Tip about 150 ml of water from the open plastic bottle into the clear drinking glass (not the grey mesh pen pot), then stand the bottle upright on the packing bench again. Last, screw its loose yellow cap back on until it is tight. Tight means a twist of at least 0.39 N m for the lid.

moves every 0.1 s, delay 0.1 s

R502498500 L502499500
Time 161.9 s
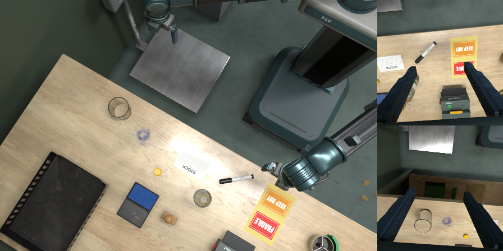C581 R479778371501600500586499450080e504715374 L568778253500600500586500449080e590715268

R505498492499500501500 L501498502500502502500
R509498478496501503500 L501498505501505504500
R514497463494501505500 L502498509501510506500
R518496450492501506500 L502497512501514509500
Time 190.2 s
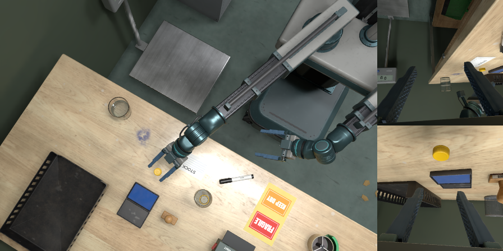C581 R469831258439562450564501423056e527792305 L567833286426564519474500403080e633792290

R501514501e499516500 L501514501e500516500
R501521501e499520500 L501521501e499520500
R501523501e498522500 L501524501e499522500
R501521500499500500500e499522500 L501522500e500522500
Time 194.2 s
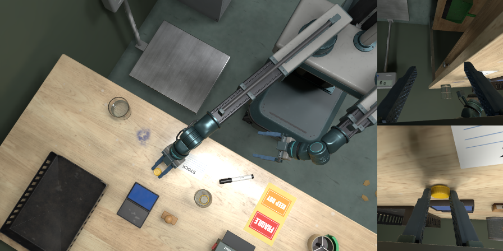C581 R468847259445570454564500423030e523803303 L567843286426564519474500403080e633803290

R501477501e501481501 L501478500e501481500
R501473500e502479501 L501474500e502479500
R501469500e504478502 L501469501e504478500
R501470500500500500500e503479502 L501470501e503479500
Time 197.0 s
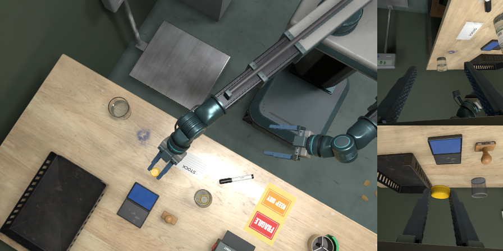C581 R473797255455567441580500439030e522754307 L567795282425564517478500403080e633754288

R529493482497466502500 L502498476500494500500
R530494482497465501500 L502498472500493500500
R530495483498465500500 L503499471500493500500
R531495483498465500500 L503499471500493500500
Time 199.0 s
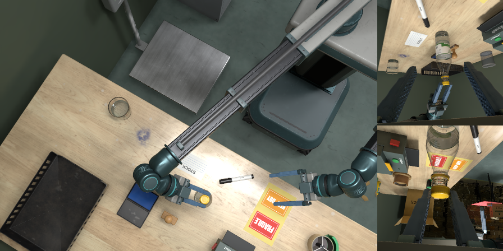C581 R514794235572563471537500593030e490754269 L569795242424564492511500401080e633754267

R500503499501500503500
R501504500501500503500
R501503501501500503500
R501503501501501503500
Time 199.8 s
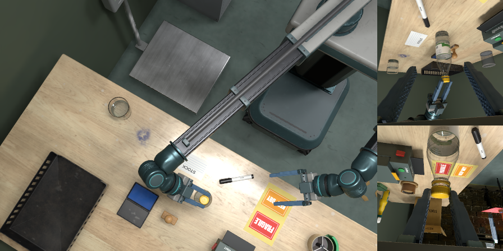C581 R514797235563568464549500587030e493754271 L569795243424564492511500401080e633754267

R498502501501536502500 L501499500
R498502501502537501500
R498502501502537501500
R499502502502537501500
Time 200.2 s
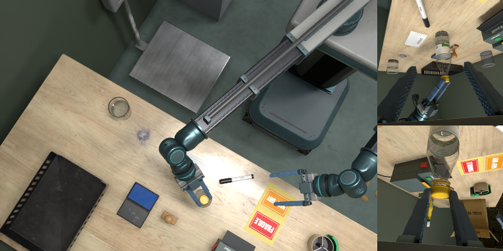C581 R513798234532569435590500544030e513754290 L569795242424564492511500401080e633754267

R499502502502537501500
R499502501502537500500
R499502501502537500500
R499502502502537500500
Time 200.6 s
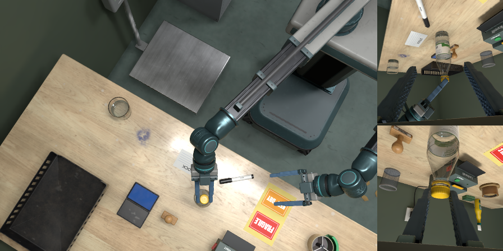C581 R513798234493569428599500490030e536754296 L569795242424564492511500401080e633754267

R499502502502536499500
R500502501501535499500
R500502501501535499500
R500502501501535499500
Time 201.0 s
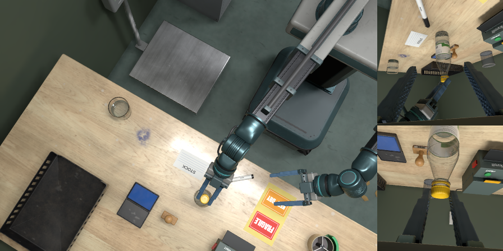C581 R512798235457570442580500441030e555754290 L569795242424564492511500401080e633754267

R500502501501536499500
R500502501501537498500
R500501502500537499500
R500501502500537499500
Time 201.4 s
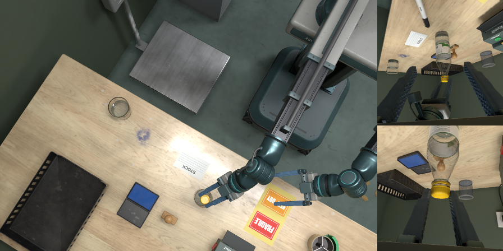C581 R512798235434570473538501408030e566754274 L569795242424564492511500401080e633754267

R500501502500538498500
R500501502499538499500
R501501502499537499500
R501501502499537499500
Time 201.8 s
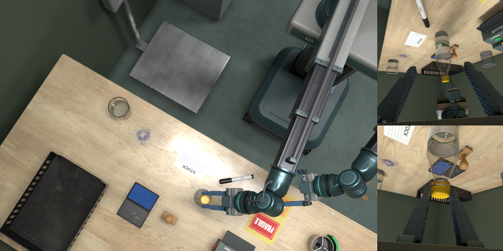C581 R512798236429570512484500401030e567754251 L569795242424564492511500401080e633754267

R501501502499538499500
R502501501499537499500
R502501501499532499500
R502501501499524499500
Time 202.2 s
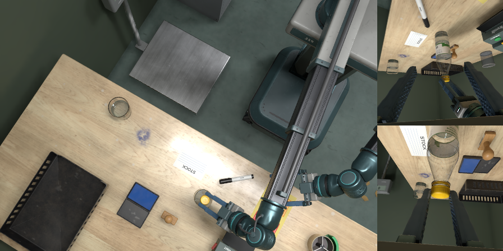C581 R512798236445570546436501423030e558754230 L569795242424564492511500401080e633754267

R501501501499514499500
hold
hold
R500501501499501499520
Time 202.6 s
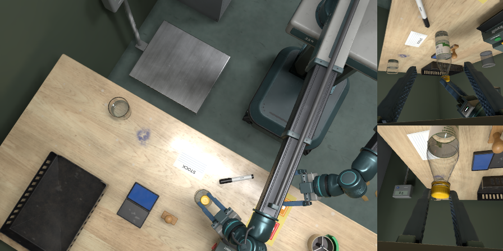C581 R512798236451570552428501431030e555754226 L569795242424564492511500401080e633754267

hold
hold
hold
hold
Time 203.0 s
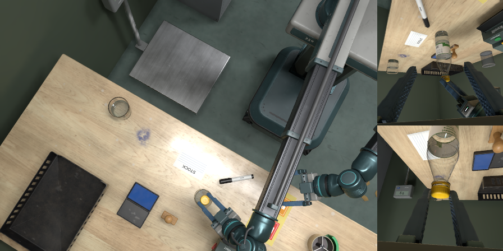C581 R512798237451570553427501432030e554754226 L569795242424564492511500401080e633754267

hold
hold
hold
R500500501499500500500
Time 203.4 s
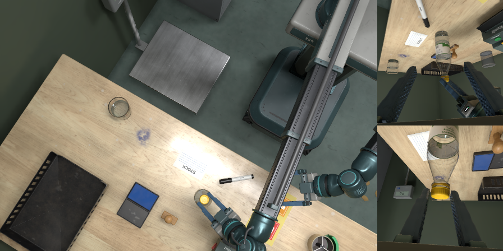C581 R512799236452570552427501432049e554754226 L569795242424564492511500401080e633754267

hold
hold
R500495500501493501500
R500491500503484503500
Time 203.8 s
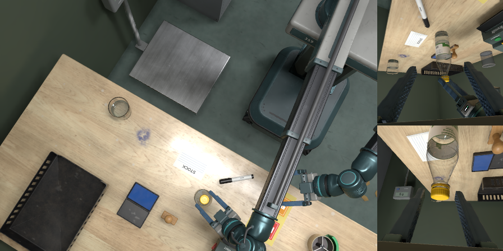C581 R512799236449570550430500429050e556754227 L569795242424564492511500401080e634754267

R500486500504475506500
R499482500504468508500
R498480499504464510500
R498480499503463510500
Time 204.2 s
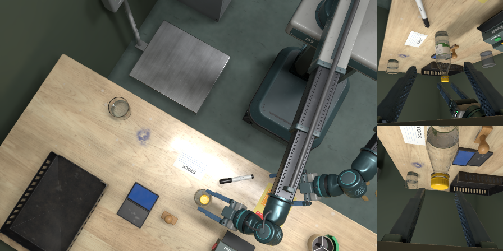C581 R511793236427562530462500408050e566754237 L569795242424564492511500401080e634754267

R499480498502463510500
R499480498500463510500
R499481497498463509500
R500481498497463508500
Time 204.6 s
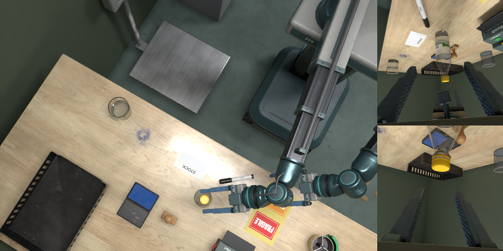C581 R510785235415548479524500403050e575754270 L569795242424564492511500401080e633754267

R501484498497466507500
R502486498497469506500
R502487497496472504500
R501489499496478503500
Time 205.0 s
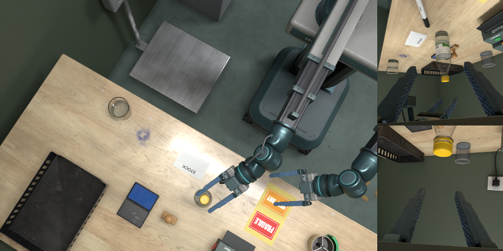C581 R511779233431540439567500425050e568754292 L569795242424564492511500401080e634754267

R501491500497483503500
R502493499498485502500
R502494499498485502500
R502494500499485502500 L500498501
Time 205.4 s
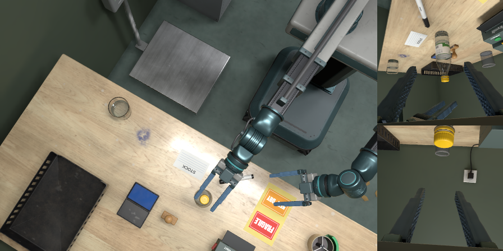C581 R511777233447535423583500444050e560754301 L569795242424564492511500401080e633754267

R502494500498484501500 L495498499500503500500
R503494500498482501500 L490498497500506500500
R503494499498482501500 L487499496500507500500
R503494499498482501500 L487499496500507500500
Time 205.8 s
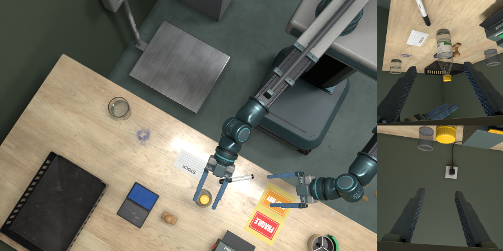C581 R512775233468532411594500466050e550754306 L565795241424564497504500400080e630754262

R504494499498475500500 L474498493500514500500
R505493500497466500500 L457498488500523500500
R504494500497462500500 L446499485500528500500
R505495500498462500500 L445498487500529501500
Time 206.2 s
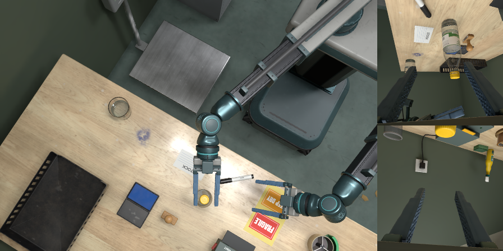C581 R513773232511529405599500512050e526754307 L548795236426565521473500404080e611754242

R506497501499461500500 L446497490500528501500
R506498503500461500500 L447498492500526500500
R505499503501462500500 L448498497500524500500
R505498503501463500500 L450498503500521500500
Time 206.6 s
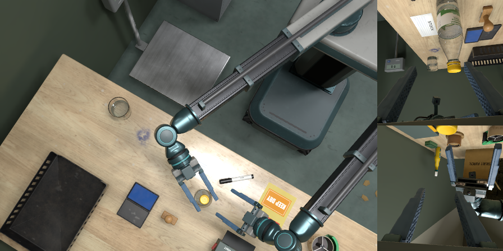C581 R515772233561528426577500564050e498754293 L523795232440564548437500422080e579754221

R504498503501470500500 L462497508500514501500
R503498503501479500500 L476497511500507501500
R503497502501489500500 L490497509
R503497501500496500500 L498497503500500500500
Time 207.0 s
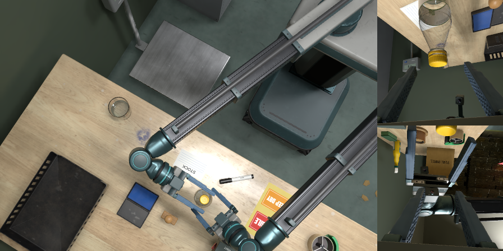C581 R515772234582528450552500585050e485754280 L511795236448564556427500432080e563754218

hold
hold
hold
R501498500
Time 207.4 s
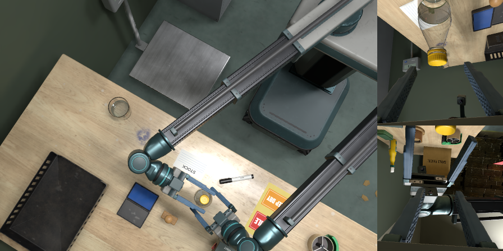C581 R515772234583527451551500586050e485754279 L511795236448564556427500432080e563754218

hold
R502498499
hold
hold
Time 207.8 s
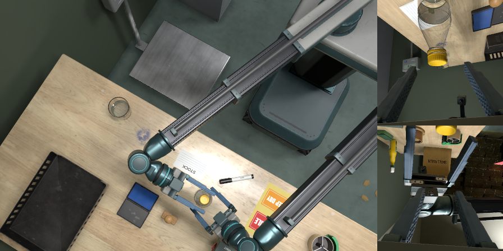C581 R516772234583528451551500586050e485754279 L511795236448564556427500432080e563754218

hold
L501498501
R501503501e499505499 L501503501e499505499
R501511501e499513499 L501510501e499513499
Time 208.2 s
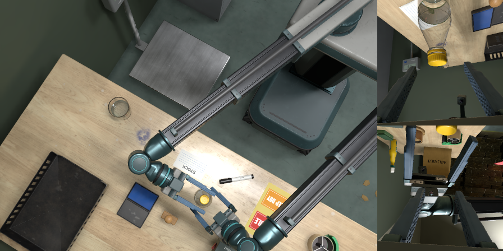C581 R516773234583528451551500586050e485755279 L511796236448564556427500432080e563755218

R501518500e500519499 L501518500e499519499
R502523500e500522499 L502523500e498522500
R502526500e501522499 L502526501e498522501
R501524501e500522499 L501524501e498522501
